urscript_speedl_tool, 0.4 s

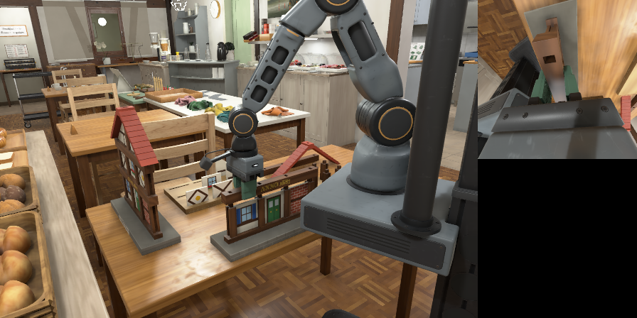R 2 370 796, 0 100 0, -53 0 85, 24. Base. Camera 521, -1 33 94, 100 4 0

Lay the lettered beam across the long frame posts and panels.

speedl(in_tool([0.001, 0.000, 0.024, 0.00, 0.00, 0.00]), a=5)
rq_move(255)
set_base([0.000, 0.000, 0.000])
